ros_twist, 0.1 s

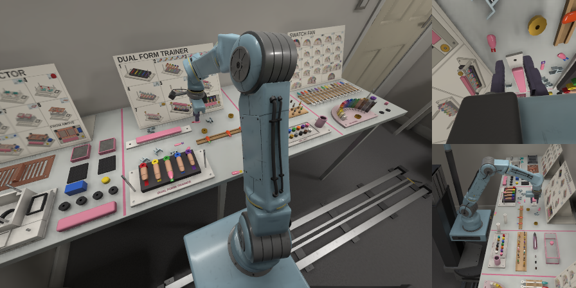R 570 22 66, 1 12 -99, -100 8 0, 30. Base. Camera 12 154 501, 61 -25 -75, -38 -92 0

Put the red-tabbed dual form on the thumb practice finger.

twist: {linear: {x: 0.081, y: -0.058, z: -0.064}, angular: {x: 0.10, y: -0.02, z: -0.53}}
gripper: {position: 0.030}
cmd_vel: {linear: {x: 0.000, y: 0.000}, angular: {z: 0.00}}
